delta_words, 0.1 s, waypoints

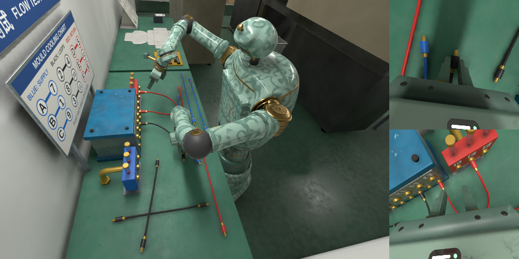R -195 583 849, -46 89 5, 10 0 99, 34. L 8 749 503, 12 89 -45, -97 0 -25, 17. Base. Camera 790, 6 74 67, 100 -9 0

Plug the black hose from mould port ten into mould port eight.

R near 1 tipaway 0 L left 25 up 21 away 18 cw 19 close 17
